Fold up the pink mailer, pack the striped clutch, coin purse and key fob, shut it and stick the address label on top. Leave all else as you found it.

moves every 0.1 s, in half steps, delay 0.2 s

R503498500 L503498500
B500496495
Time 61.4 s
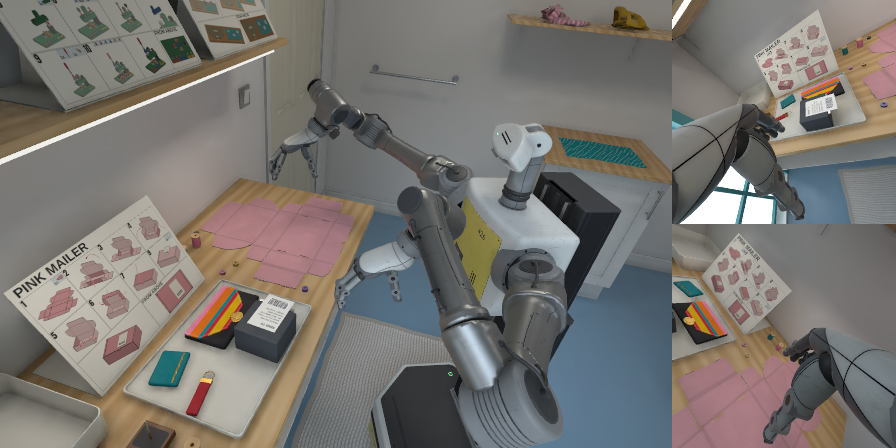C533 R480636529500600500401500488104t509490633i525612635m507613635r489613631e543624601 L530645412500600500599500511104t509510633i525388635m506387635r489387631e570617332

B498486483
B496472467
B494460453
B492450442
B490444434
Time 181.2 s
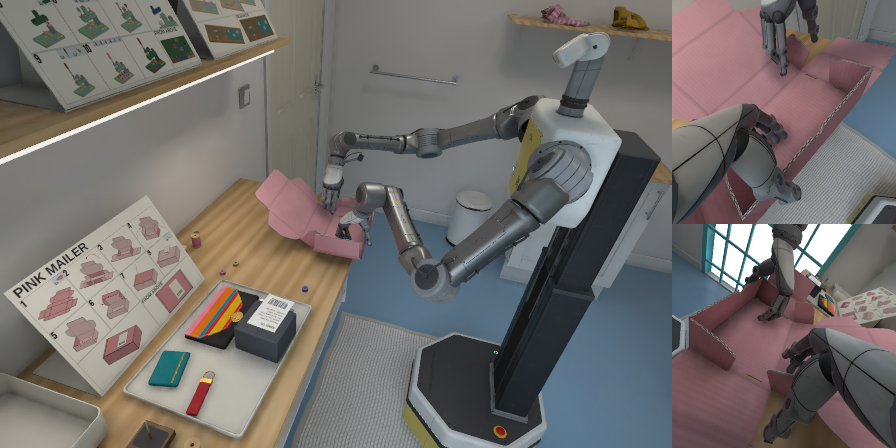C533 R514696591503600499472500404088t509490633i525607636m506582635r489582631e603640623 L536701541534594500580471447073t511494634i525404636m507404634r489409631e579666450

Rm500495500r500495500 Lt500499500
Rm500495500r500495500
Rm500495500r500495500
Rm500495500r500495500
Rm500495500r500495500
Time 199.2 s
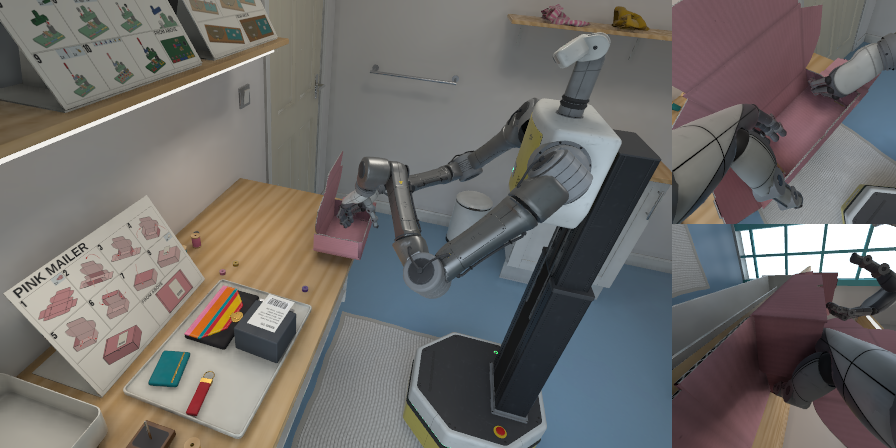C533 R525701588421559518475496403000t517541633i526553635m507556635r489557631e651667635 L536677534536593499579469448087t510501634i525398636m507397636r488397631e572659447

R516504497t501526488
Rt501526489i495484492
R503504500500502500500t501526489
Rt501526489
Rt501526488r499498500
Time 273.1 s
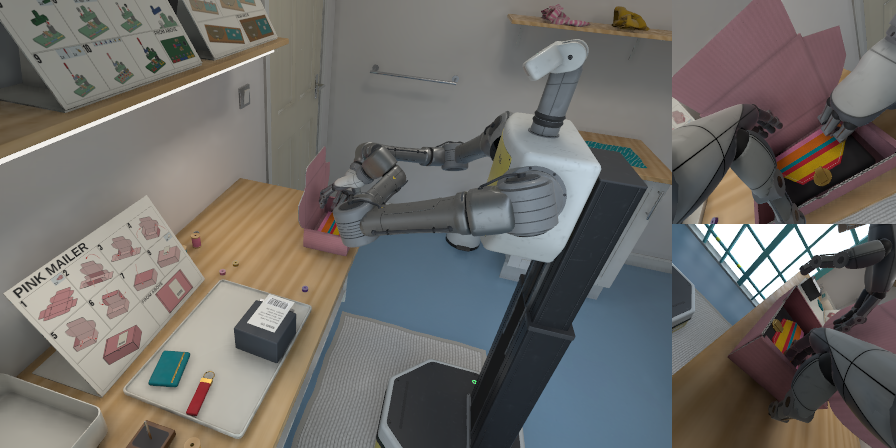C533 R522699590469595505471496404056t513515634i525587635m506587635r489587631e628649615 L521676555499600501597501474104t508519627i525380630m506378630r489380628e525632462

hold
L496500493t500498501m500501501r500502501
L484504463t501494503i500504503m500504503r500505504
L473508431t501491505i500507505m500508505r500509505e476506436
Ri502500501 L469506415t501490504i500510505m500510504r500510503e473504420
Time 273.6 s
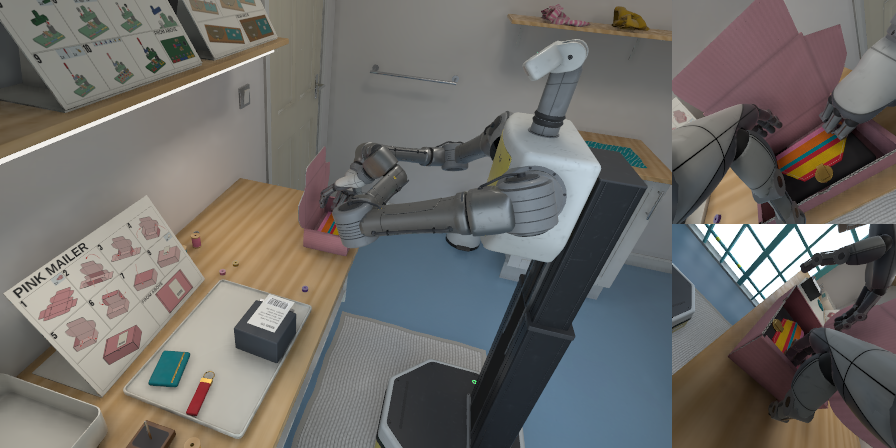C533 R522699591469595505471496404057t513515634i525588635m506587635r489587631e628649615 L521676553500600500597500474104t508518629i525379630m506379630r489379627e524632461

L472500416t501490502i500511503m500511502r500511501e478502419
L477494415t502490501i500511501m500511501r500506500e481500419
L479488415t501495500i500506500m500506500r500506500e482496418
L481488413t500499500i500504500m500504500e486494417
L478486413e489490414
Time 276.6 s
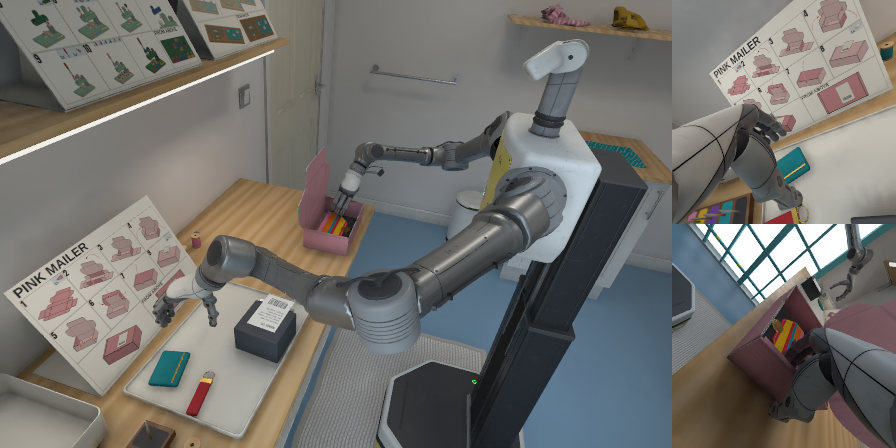C533 R522699590469595506471496404056t513515634i525586635m506587635r489587631e628649615 L430675414499600500600501494086t510500634i525398635m506397635r489397631e529608364

L460576447498496501500e481536540
Ri501502501 L477546470e489524528
L493514492e495512512
hold
Ri502503501
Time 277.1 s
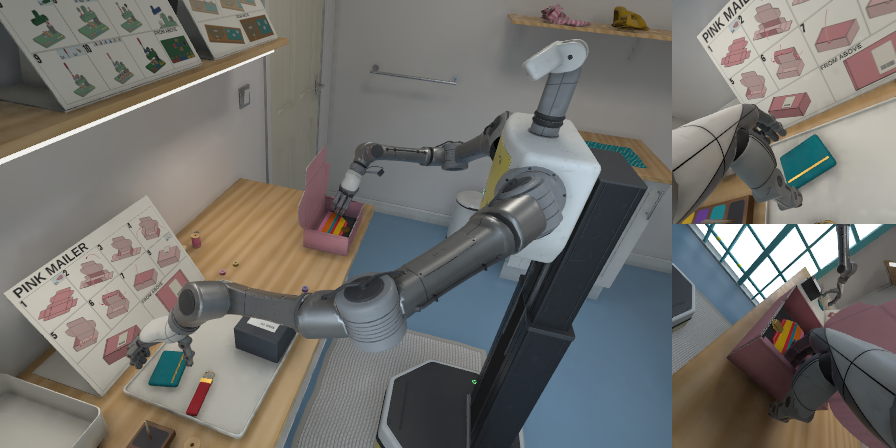C533 R522699590469595506471496404056t513515634i525586635m506587635r489587631e628649615 L420692402500600500600500496086t510500634i525398635m506397635r489397631e526616372

hold
hold
L501500504
L501502507
L500500506
hold
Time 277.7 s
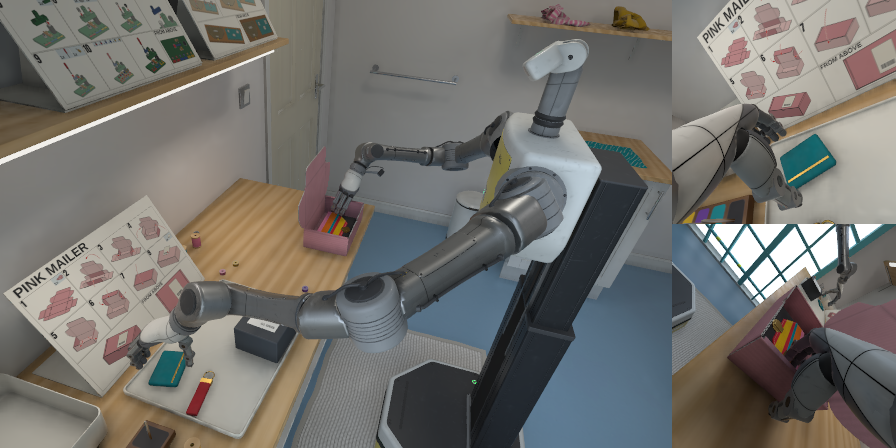C533 R522699590469595506471496404056t513515634i525586635m506587635r489587631e628649615 L420692402499600500600501496086t510500634i525398635m506397635r489397631e526617372

hold
L501526504500498500500
L501550504
Ri503503501 L500554503
L501540502
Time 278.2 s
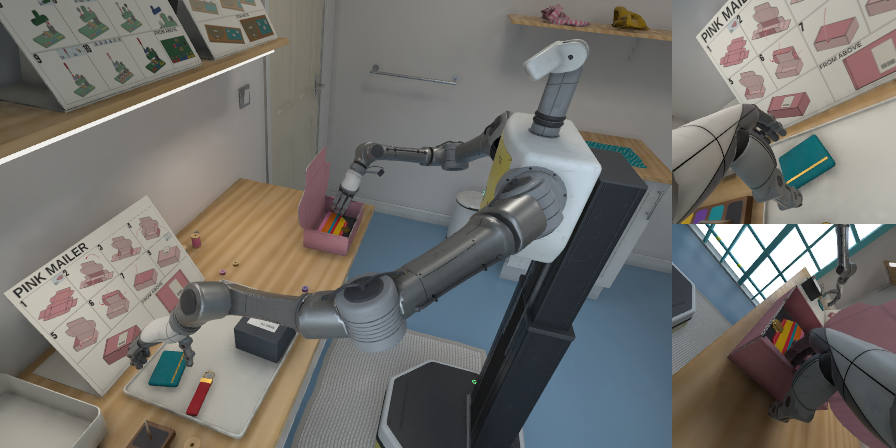C533 R522699590469595506471496404056t513515634i525587635m506587635r489587631e628649615 L420694402499600500600501497086t510500634i525398635m506397635r489397631e526618373

L501522502
hold
hold
L501500502
Lt500497500i500502500m500502500r500503500
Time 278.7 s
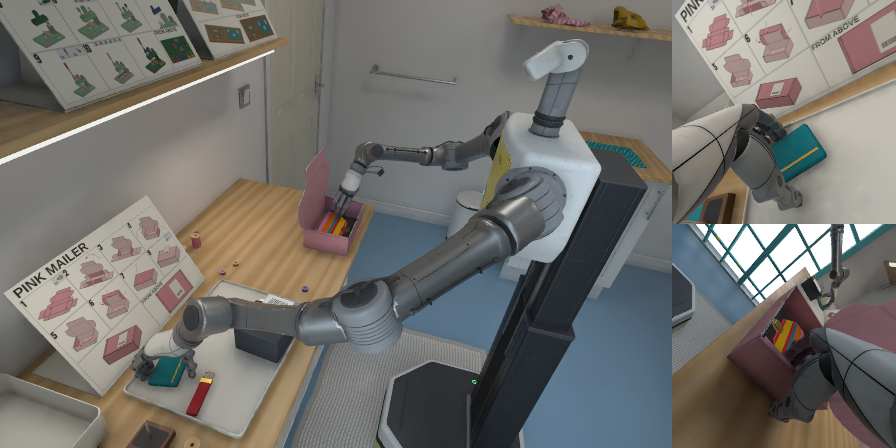C533 R522699590469595506471496404056t513515634i525587636m506587635r489587631e628649615 L420703403499600500600501497086t510500634i525398635m506398635r489397631e525624377

Lt501494500i500505500m500505500r500506500
Li500505500r500506500
Lt501494500i500505500m500505500r500506500
Lt501494500i500505500m500505500r500506500
Ri502504500 Lt501494500i500505500m500505500r500506500
Lt501495500i500505500m500505500r500505500
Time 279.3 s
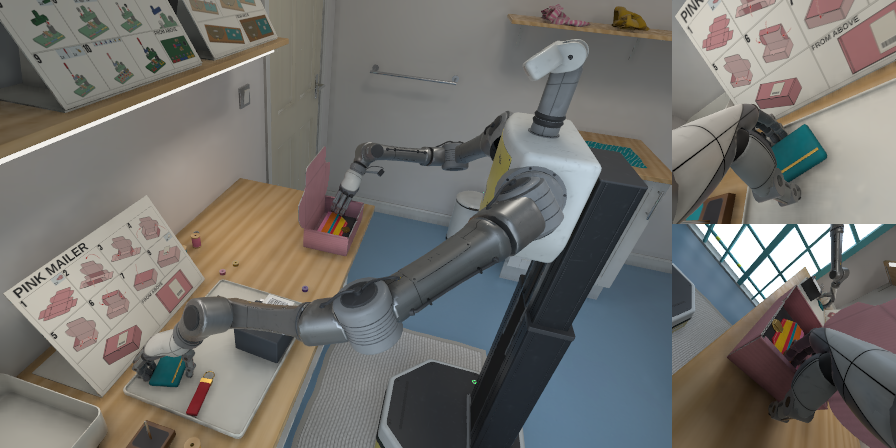C533 R522699590469595506471496404056t513515634i525587636m506587635r489587631e628649615 L419703403499600500600501497073t512493634i525404635m506402635r489405631e525624377

Lt500500501i500505500m500505500r500505500
Ri502503501 Li500501500m500505500r500500501
Lm500505500r500499500
R503518500 Lt500501499m500500501r499500500
Lt500494499i500505500m500501500r500501500
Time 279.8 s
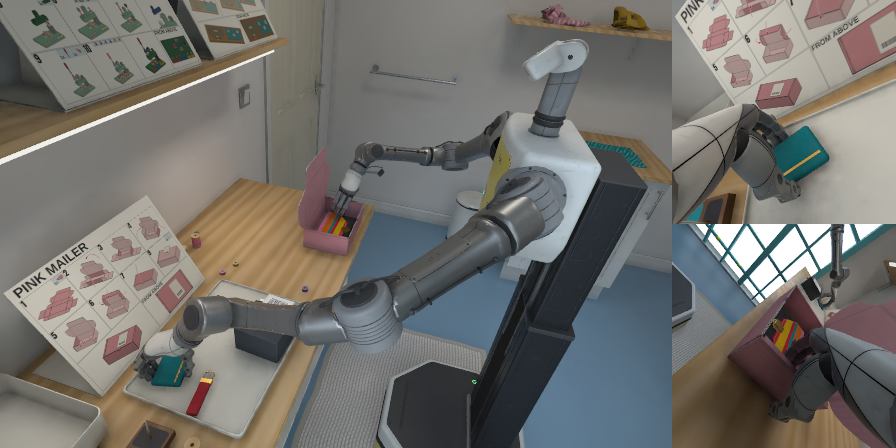C533 R522699590469595506471496404056t513515634i525587635m506587635r489587631e628649615 L419703403499600500600501497066t512490634i525408635m506409635r489409632e525624377

Lt501487499i499508500m500503500r500502500
Lt501482499i499510499m500505499r500503500
L501498502t501483499
L501492502t501482498i500511499m500507499
L501482502t501482498
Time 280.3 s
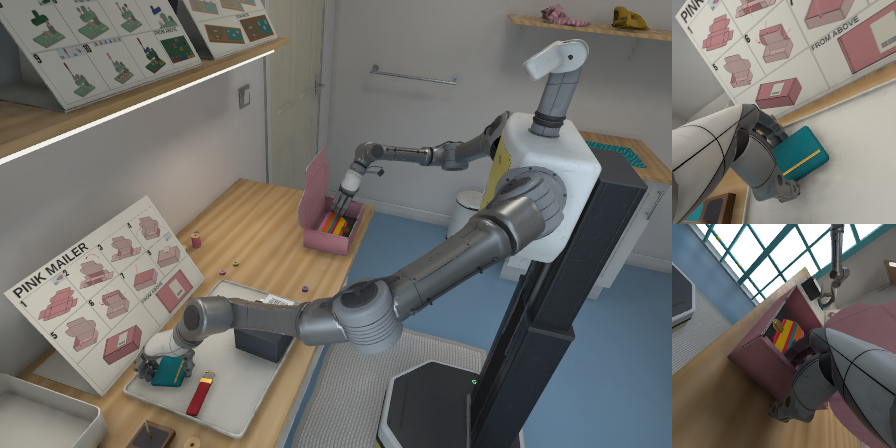C533 R522699590469595506471496404056t513515634i525587635m506587635r489587631e628649615 L420703403499600500600501497063t512489634i525410635m506409635r489409631e526624377

L501462502t501482499
L500444503t501482499
L501422502t501482498e497452479
Ri502503502 L503410503t501481498
L501438502t501481498
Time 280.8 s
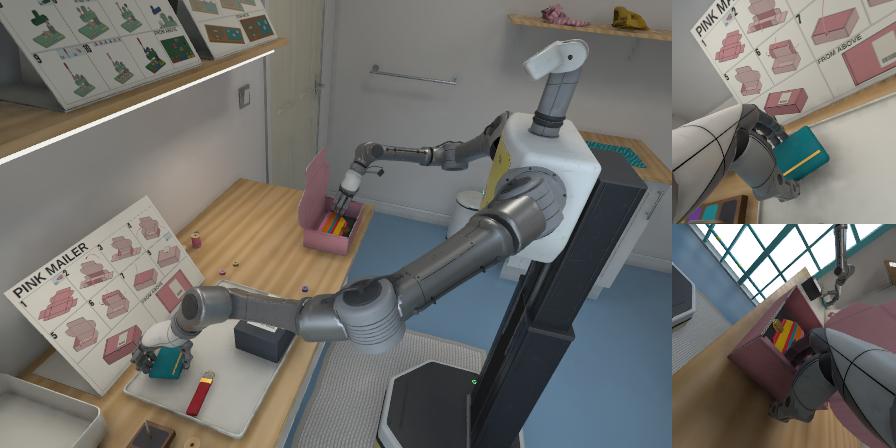C533 R522699590469595506471496404056t513515634i525587635m506587635r489587631e628649615 L419694403499600500600501497063t512489634i525410635m506410635r489410631e526620374

L501478502t501482498r500503500
Lt501482498
Lt501481498
Ri503504500 Lt501481498
Lt501481498
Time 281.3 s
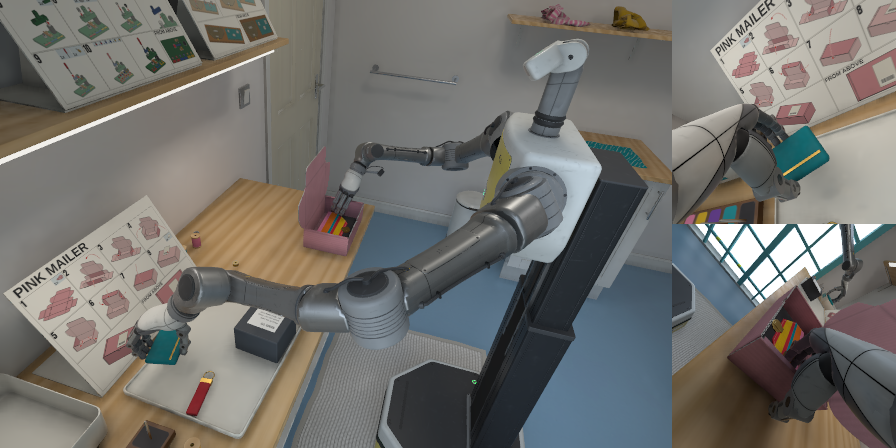C533 R522699590469595505471496404056t513515634i525586636m506587635r489587631e628649615 L420684403499600500600501497063t512489634i525410635m506410635r489410631e526612370

Lt501481498
L500496500t501481498
Ri502504500 Lt501481498
L501498502t501481498
Lt501481498
Lt501481498
L517486517t501481498
L543464547500502500500t501481498
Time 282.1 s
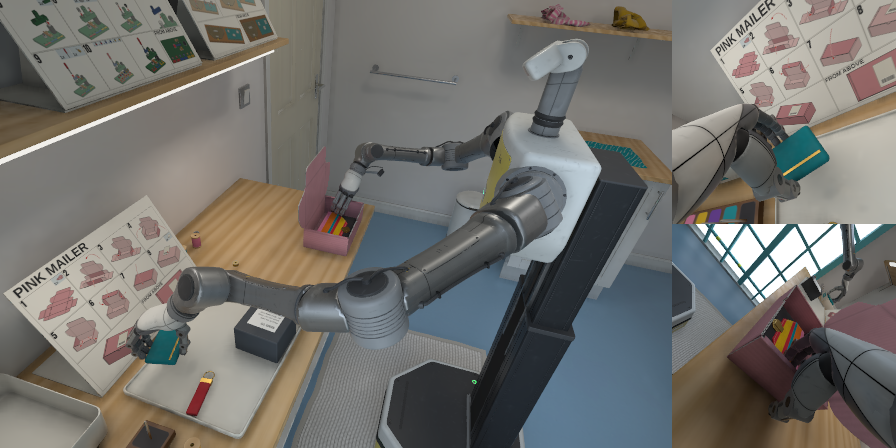C533 R522699590469595506471496404056t513515634i525587635m506587635r489587631e628649615 L420683402499600500600501497063t512489634i525410635m506410635r489410631e526612370

L562452568500504500500t501481498
Ri502504502 L568456576500506500500t501481498
L572472581502506499500t501481498e508484485
L575490584500506497500t501481498
L576498585500506497500t501481498
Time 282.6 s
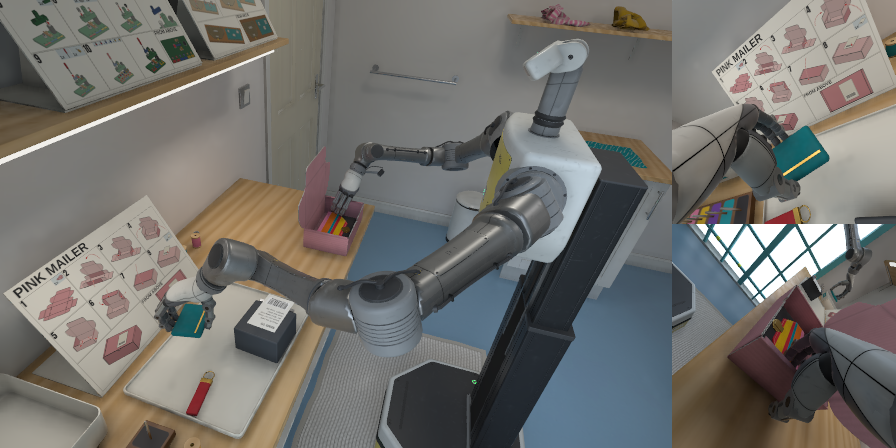C533 R522699590469595506471496404056t513515634i525587635m506587635r489587631e628649615 L433674417498600500600502494063t512489634i525410635m506410635r489410631e530609364

L576502588500506497500t501481498
L576502588502506499500t501481498
L576500585502506499500t501481498
L576500585500506497500t501481498e486516523
Ri503504500 L576502585500506497500t501481498e482516528
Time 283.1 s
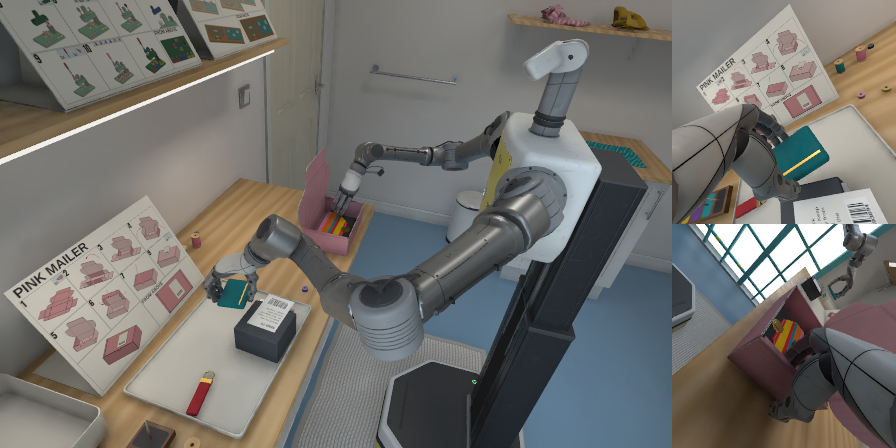C533 R522699590469595506471496404056t513515634i525587636m506587635r489587631e628649615 L453674439498600500599502489063t512489634i525410635m506410635r489410631e531611363

L576502585500506497500t501481498
L576500585499506498500t501481498
L576500585499506498500t501481498
Ri502503501 L576500585502506499500t501481498e476526552
L575500584502506499500t501481498
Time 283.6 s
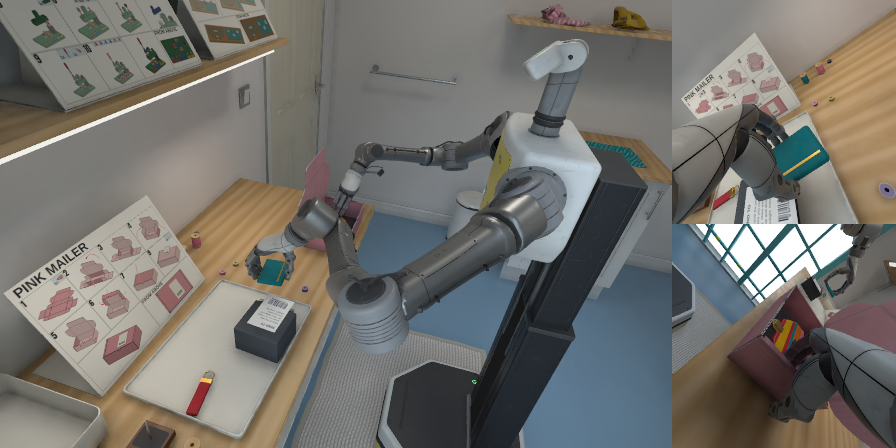C533 R522699590469595506471496404056t513515634i525587635m506587635r489587631e628649615 L474674462498600500599501484063t512489634i525410635m506410635r489410631e527617371

L575500584499506498500t501481498
L575500584499506498500t501481498
L575500584499506498500t501481498e480532578
L575500584500506500500t501481498e481526582
L576500582500506500500t501481498e485526587
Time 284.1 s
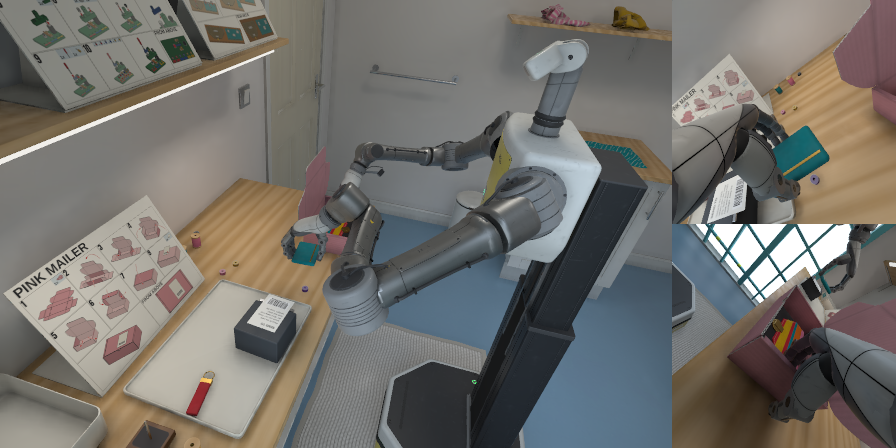C533 R522699590469595506471496404056t513515634i525587635m506587635r489587631e628649615 L495674485499600500598501479063t512489634i525410635m506410635r489410631e521626388

Ri502502501 L569498583500506500500t501481498e490526593
L562498587500506497500t501481498e493522599
L547502594t501481498r501503500e497518603
L522506602t501481498e500510608
L506508608t501481498e503502608
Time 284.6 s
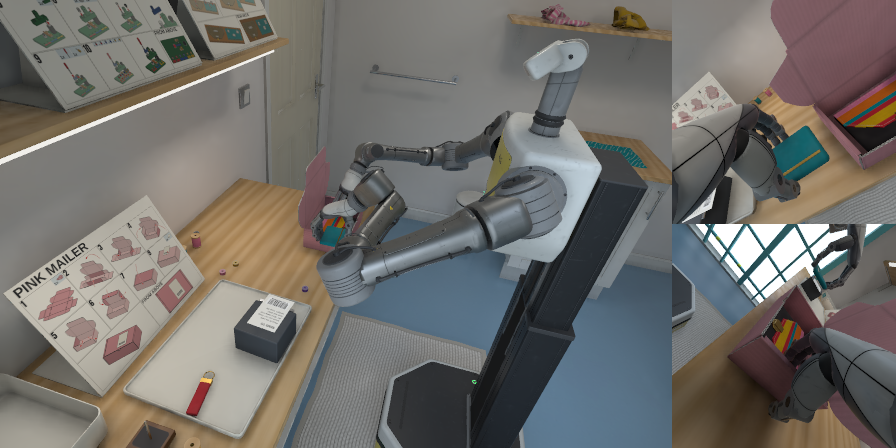C533 R522699590469595506471496404056t513515634i525587635m506587635r489587631e628649615 L513674508499600500597501474063t512489634i525410635m506410635r489410631e517633413

L503508611t501481498e509500606
L502508609t501481498e515496603
Ri502501501 L495510607t501481498e520492599
L490520601t501481498e524494590
L486534594t501481498e529498583
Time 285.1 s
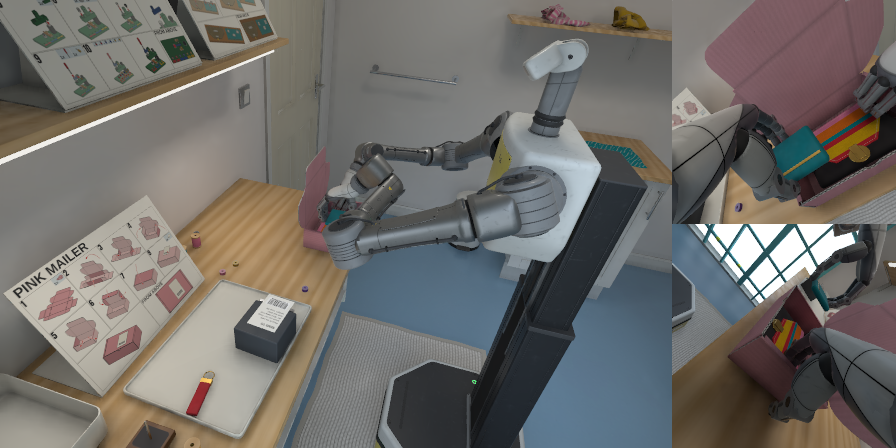C533 R522699591469595505471496404056t513515634i525588635m506587635r489587631e628649615 L515676539500600499597500474063t512489634i525410635m507410635r489410632e519634443

L488546569t501481498
L494556529t501481498
Ri502500501 L497562503t501481498
L500564494t501481498
L502554496t501481498
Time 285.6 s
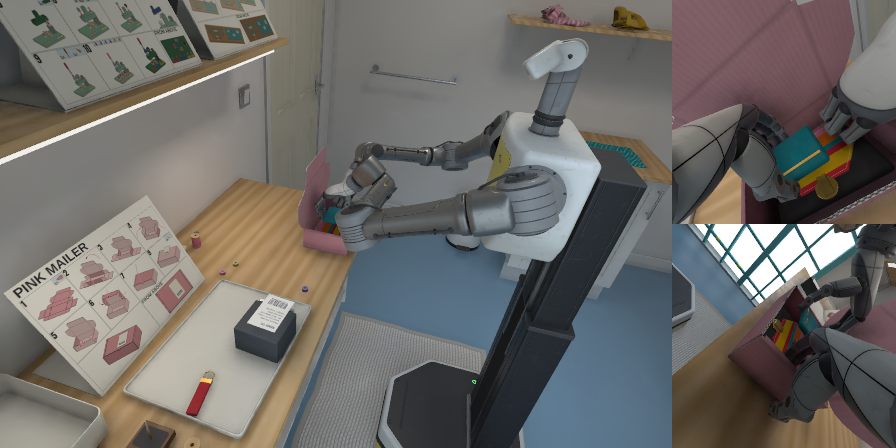C533 R522699591469595505471496404057t513515634i525588636m506587635r489587631e628649615 L514688557500600499597500474063t512489634i525410635m507410635r489410632e526635461

L500540497t501481498e507514499
Ri502501500 L499524498t501481498
Lt501481498r499503499
L500502497t501481498
Lt501481498
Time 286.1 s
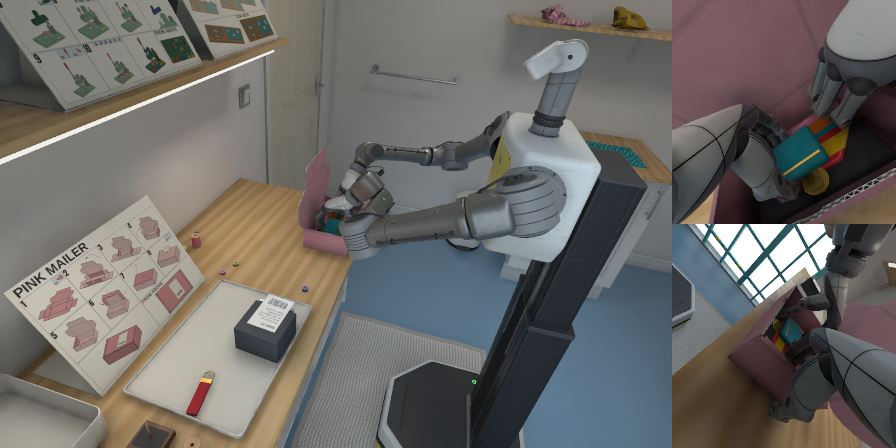C533 R522699590469595505471496404056t513515634i525587635m506587635r489587631e628649615 L514699556500600500597500474063t512489634i525410635m507410635r489410632e529640461

Ri502500501 Lt501481498r500503500
Lt501491500i499505500m500503500r500501500
Lt500501500i500501500m500501500r501500500
Ri502499501 Li500499500m500499500r500499500
hold
Lt500501500i500499500m500499500r500499500
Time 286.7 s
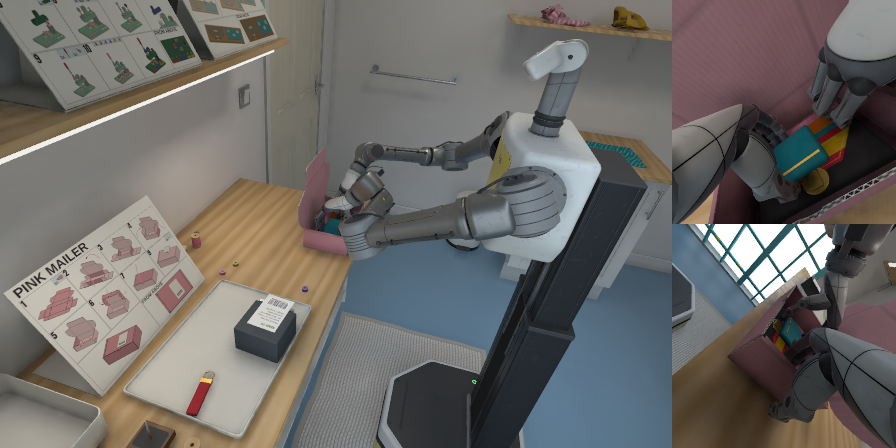C533 R522699590469595505471496404056t513515634i525587635m506587635r489587631e628649615 L514699556500600500597500474065t512491634i525409635m507409635r489409631e529640460

Li500499500m500499500r500498500
Lt499505500i500495500m500495500r500495500
Lt499507500i500492500m500492500r500492500
Lt499509500i500490500m500490500r500490500
Lt499507500i500493500m500492500r500492500
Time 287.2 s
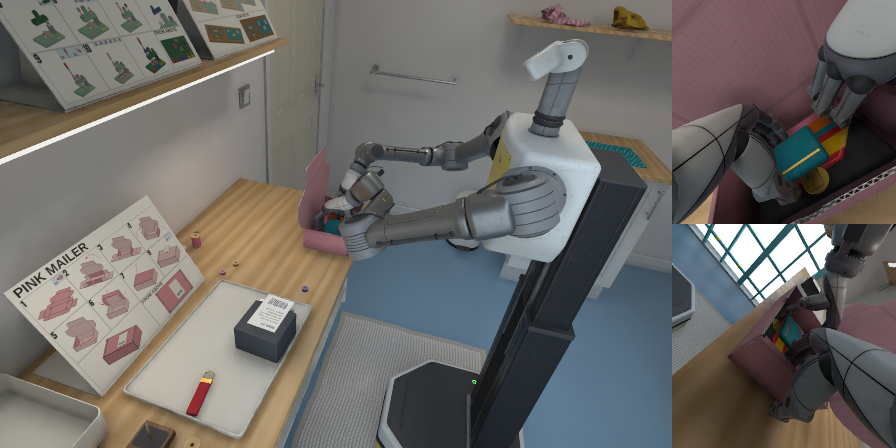C533 R522699590469595505471496404056t513515634i525587635m506587635r489587631e628649615 L514699556500600500597500474073t511494634i525405635m507405635r489405631e529641460

hold
Lt500501500
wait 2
L500478497
L502440496
L504414489e475464495
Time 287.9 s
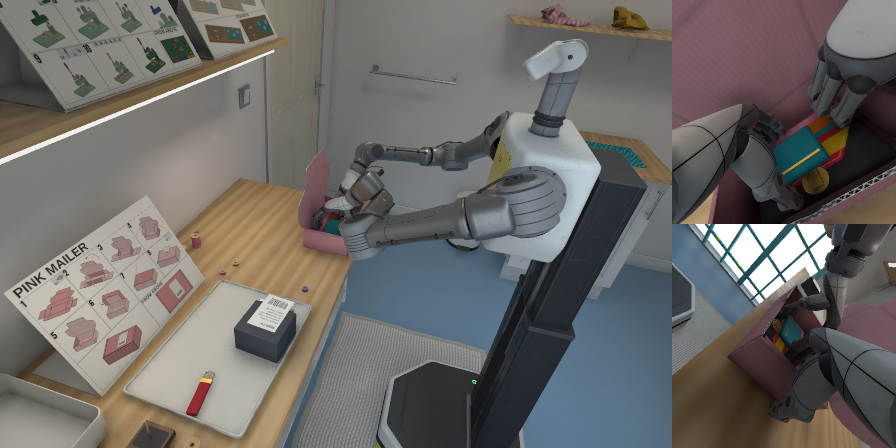C533 R522699590469595505471496404056t513515634i525587635m506587635r489587631e628649615 L514699556500600500597500474090t510502634i525396635m507396635r489396631e529641460

L506406482e472458489
Ri503499501 L506428482
L502466490
L500492497
Ri502499501
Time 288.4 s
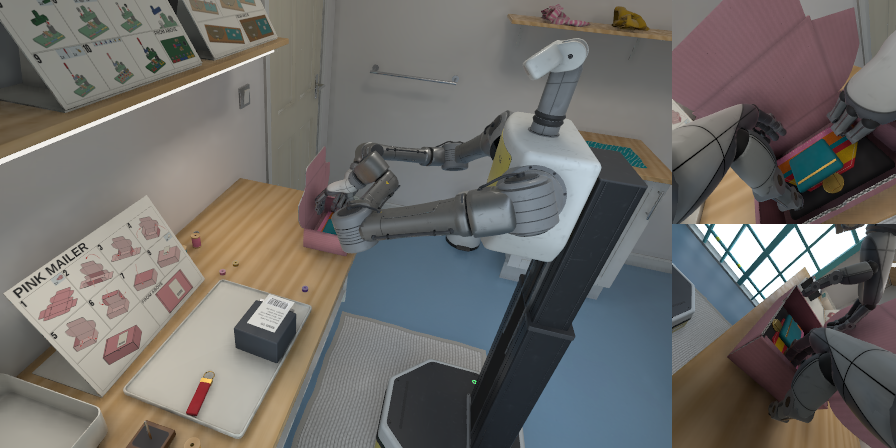C533 R522699590469595505471496404056t513515634i525587635m506587635r489587631e628649615 L515680553499600501596501474090t510502634i525396635m507396635r489396631e524633458

hold
hold
hold
L499500496
hold
hold
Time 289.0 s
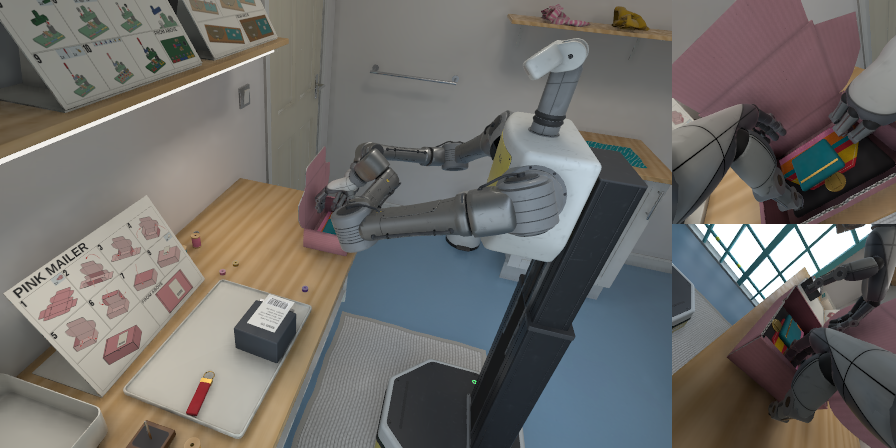C533 R522699590469595505471496404056t513515634i525587636m506587635r489587631e628649615 L515679553500600500597501474090t510502634i525396635m507396635r489396631e524633458

hold
L502498453t500497500i499505500m500504500r500504500
L503494408t501494500i499508500m500507500r500507500
L494490389500500500500t501491500i500510500m500510500r500510500e473506402
L483486391t502490500i500510500m500510500r500510500e474494399
L477486393t502489500i500511500m500511500r500511500e479492399
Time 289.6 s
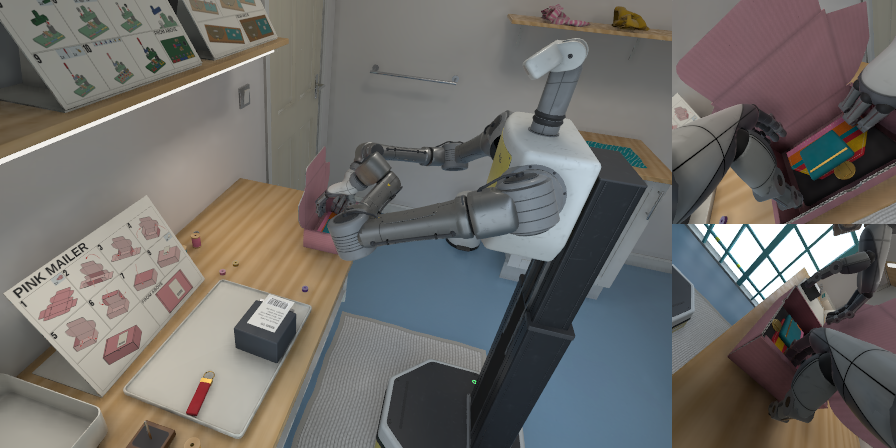C533 R522699591469595505471495404056t513515634i525588636m506587635r489587631e628649615 L515678543499600500596501474083t510499634i525401635m507399635r489399631e521635448

L474484396t502489500i500511500m500511500r500511500e485490397
Ri502499500 L465480398t502490500i500511500m500511500r500511500e489482398
L453476403499498498500t502491500i500505500m500505500r500505500e493474400
L449480404499496498500t500498500i500504500m500505500r500505500e499472401
L448484405t500498500e505470401
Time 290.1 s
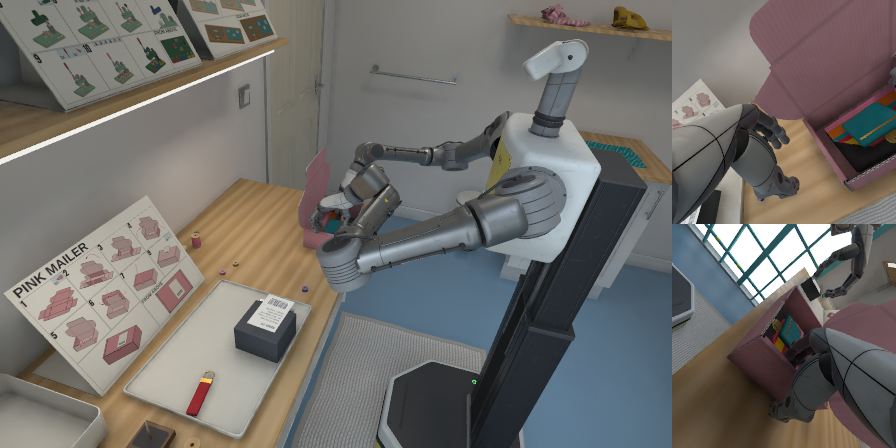C533 R522699590469595505471496404056t513515634i525587636m506587635r489587631e628649615 L509674515499600501596501474049t513483634i525418635m507417635r489417631e516632420

L449490404498496501500i500501500m500501500r500502500e512472403
Ri501499501 L449496404t500493499i500503499m500501499e518474405
L448500405t500498500i500500501m500501500e524472405
L446500404499496498500t500498500i500501500e528470410
L446498404t500494499i500504500m500503500e530468416
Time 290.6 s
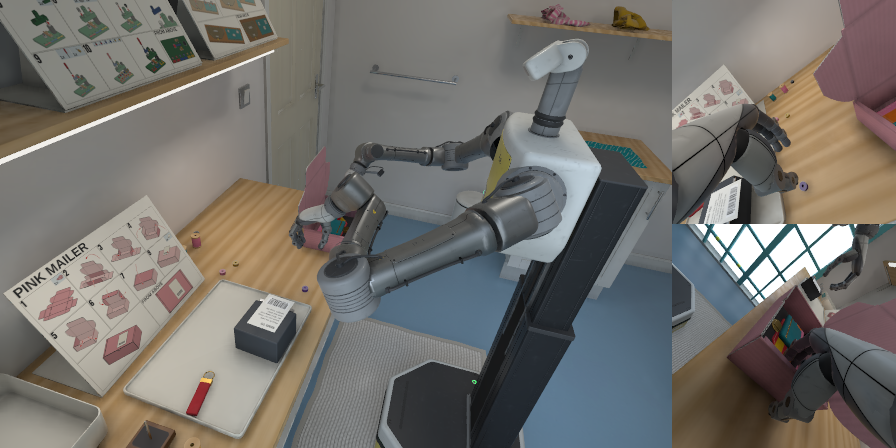C533 R522699590469595505471496404056t513515634i525586635m506587635r489587631e628649615 L494670488499600500597501476039t514477634i525423635m507421635r489422631e518625393

L448500405500496500500t500501500i500499500m500500501e533468422
Ri502500501 L449500407i500498500m500499500e535466427
L450498406500496500500e536466435
L449498404e537466439
L448500405e537466445
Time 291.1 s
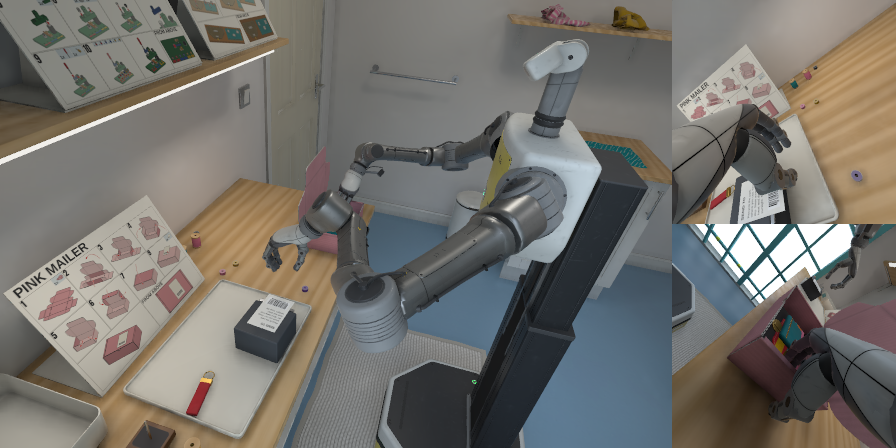C533 R522699590469595505471496404056t513515634i524586635m506587635r489587631e628649615 L480670462499600500598501479036t514475634i525423635m507423636r489422631e527616370

L446498407500496503500e535466452
L449500407
Ri502501500 L450500408500496500500
L449498407
Ri503501500 L449498407500496500500
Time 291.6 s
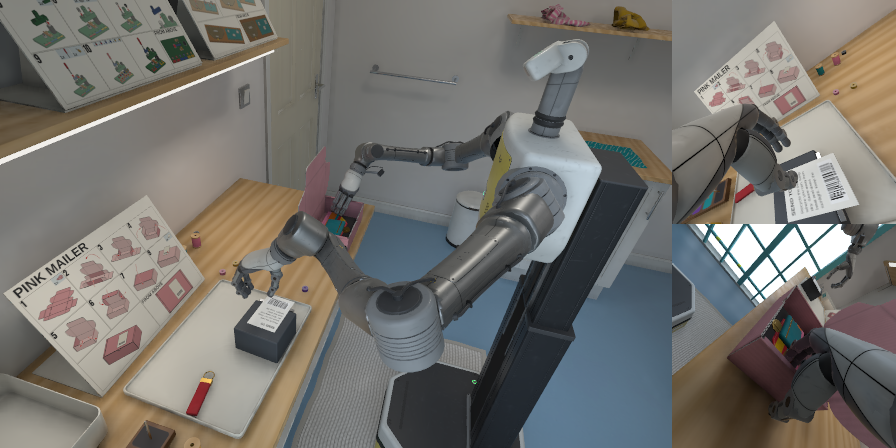C533 R522699590469595505471496404056t513515634i525586636m506587635r489587631e628649615 L465670436499600500598501482038t514476634i525422635m507422635r489422631e537606355

L449502407
L453514414498498501500e514490488
Ri502501501 L456532419498496501500e503500497
L461554428
Ri502501502 L465572435
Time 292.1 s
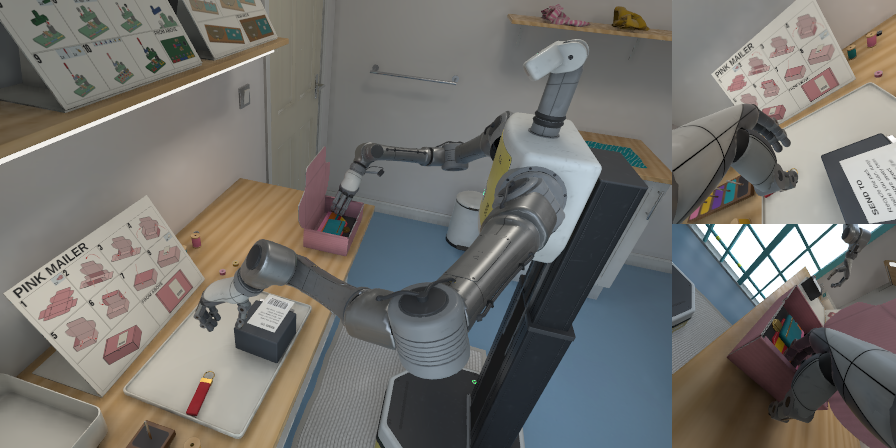C533 R522699590469595506471496404056t513515634i525587635m506587635r489587631e628649615 L451672410500600500599500484038t514476634i525422635m507422635r489422631e543601349

L468578438500498503500
L470574444
Ri502502501 L481548466498498501500
L493516492
hold
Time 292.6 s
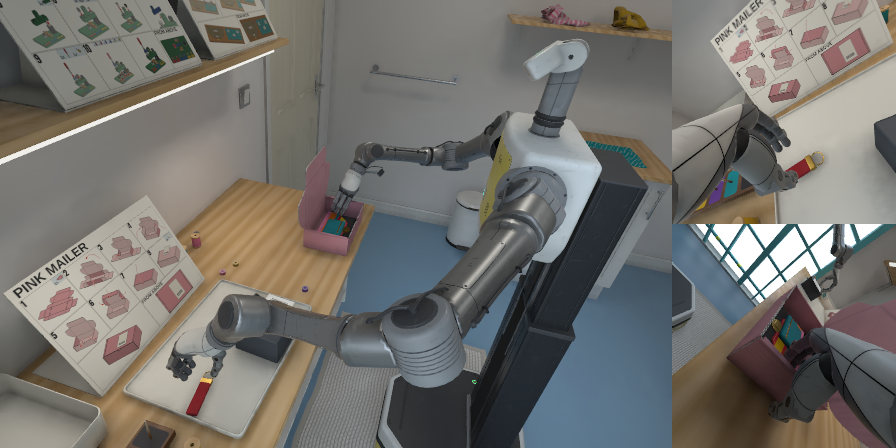C533 R522699590469595506471496404056t513515634i525586636m506587635r489587631e628649615 L441690391500600501599501486038t514477634i525422635m507422635r489422631e542608351

hold
Ri502503500
hold
L502498506
L504498507
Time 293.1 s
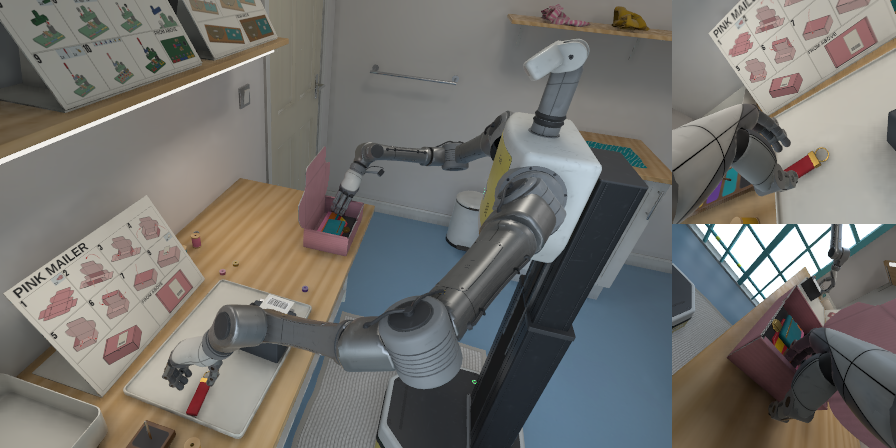C533 R522699590469595506471496404056t513515634i525586635m506587635r489587631e628649615 L440692390499600500599501487038t514477634i525422635m507422635r489422631e541610352

hold
hold
hold
L498526501
L498550501500498500500
L500552500
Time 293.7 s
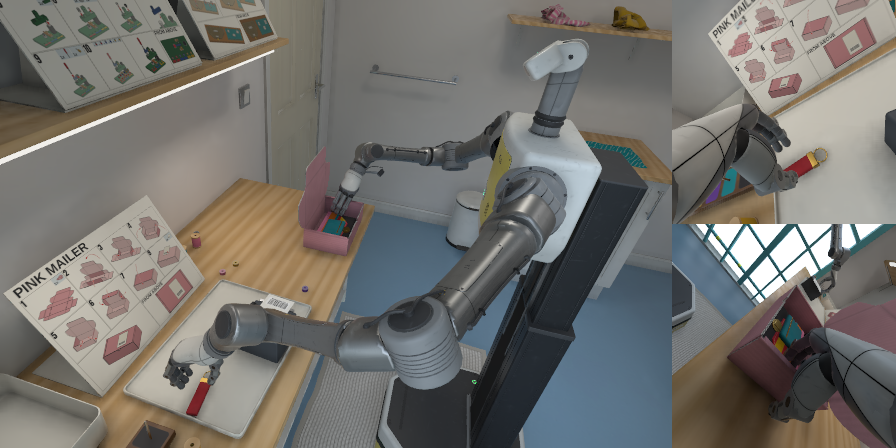C533 R522699590469595506471496404056t513515634i525587635m506587635r489587631e628649615 L441692391499600500599501487038t514477634i525422635m507422635r489422631e541610352

L501540502
Ri503503502 L501522502
L501506502
hold
hold
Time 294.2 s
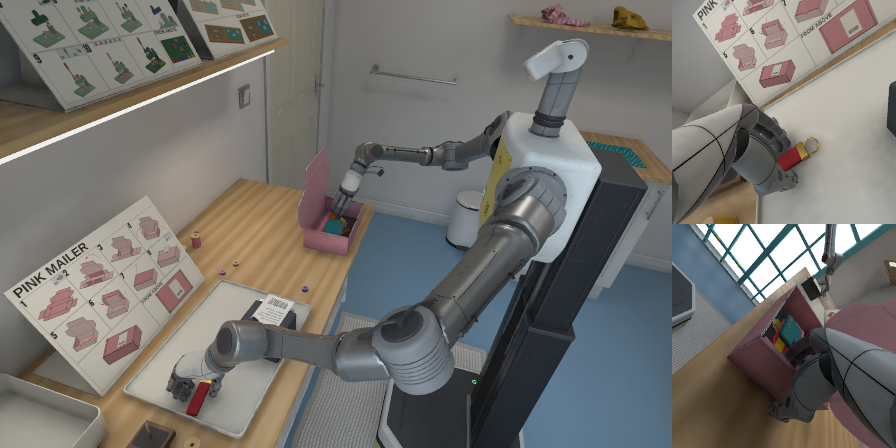C533 R522699590469595506471496404056t513515634i525586635m506587635r489587631e628649615 L440703390499600500599501487038t514477634i525422635m507422635r489422631e541618355

hold
Ri502503500
Lt500497500i500503500m500503500r500503500
Ri502504500 Lt501496500i500504500m500505500r500505500
Li500504500r500505500
Lt501496500i500504500m500505500r500505500
Lt501496500i500504500m500505500r500505500
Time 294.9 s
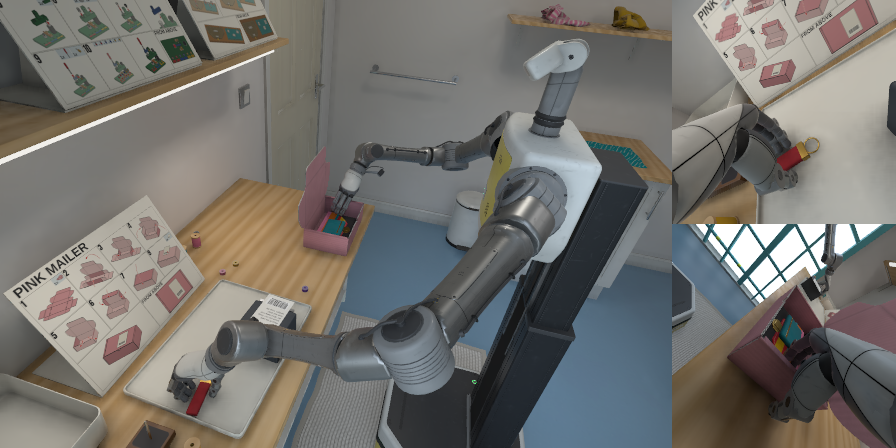C533 R522699590469595506471496404056t513515634i525587635m506587635r489587631e628649615 L440703390499600500599501487034t514475634i525426635m507426635r489425631e541618355

Li500504500m500505500r500505500
Lt501495500i500504500m500505500r500505500
Lt501495500i500504500m500505500r500505500
Lt501494500i500504500m500505500r500505500
Lt500498500i500504500m500500499r500505500
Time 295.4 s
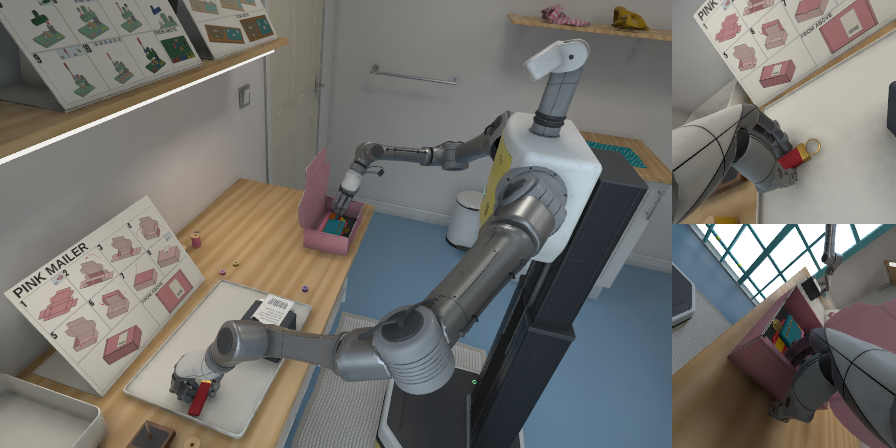C533 R522699590469595506471496404056t513515634i525587635m506587635r489587631e628649615 L441703390499600500599501487025t515473634i525432635m507433635r489433631e541618355

Lt501496499i500501500m500501499
Ri503503501 Lt501491498i500502499m500502499r500501500
Lt502486497i499504498m500504499r500502499
Lt502484496i499505498
L501496502t501485497
L501488502t501486497
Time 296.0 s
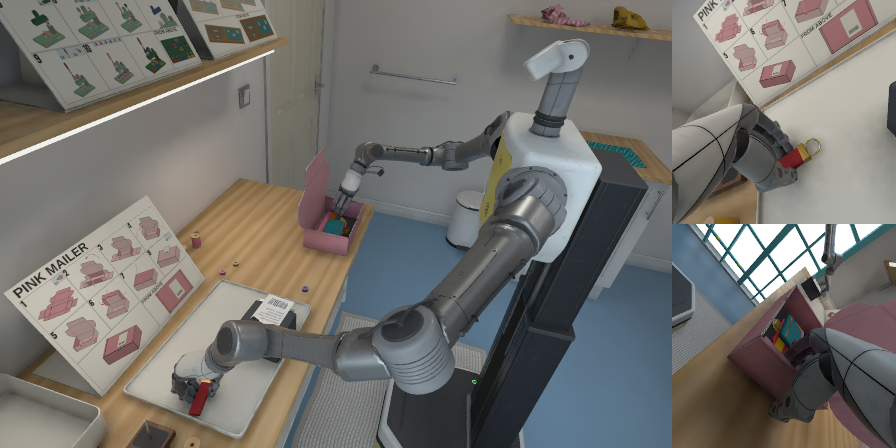C533 R522699590469595506471496404056t513515634i525587635m506587635r489587631e628649615 L440703390499600500599501487022t515473634i525434635m507434635r489436632e541618355

Ri503503500 L500474503t501486497m500504498
L500454503t501487497i499506498e498466491
L501432502t501487497
Ri502503501 L501410502t501487497
L501422502t501487497
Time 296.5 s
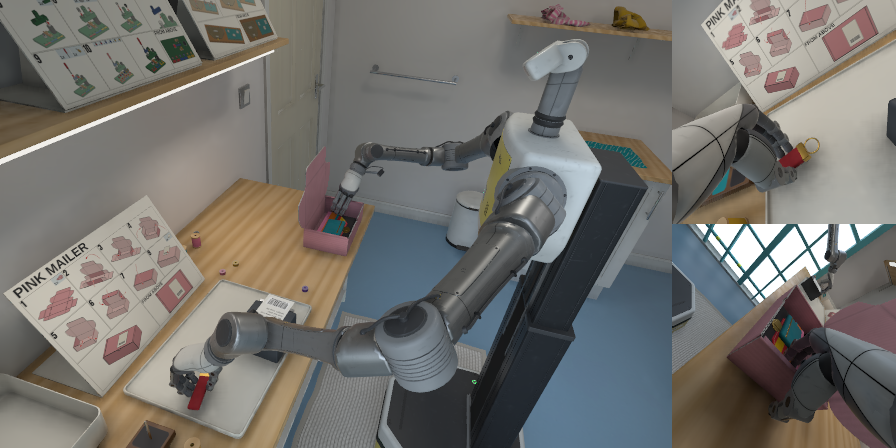C533 R522699590469595506471496404056t513515634i525587635m506587635r489587631e628649615 L440696390499600500599501488022t515472634i524434635m507434635r489436632e541614353

L501458502t501487497
Lt501487497
Lt501487497i500506499
Lt501487497
Ri502503502 Lt501487497
